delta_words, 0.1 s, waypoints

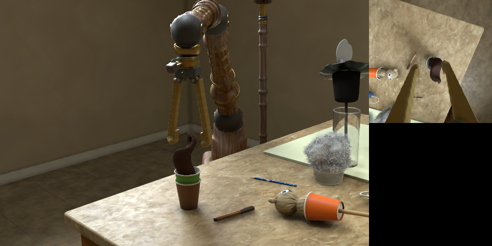R -2 444 1459, -1 100 -6, -91 1 40, 85. Camera 669, -1 26 97, 100 4 0

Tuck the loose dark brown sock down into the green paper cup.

R left 5 away 10 tipnear 2 cw 2 tipleft 1
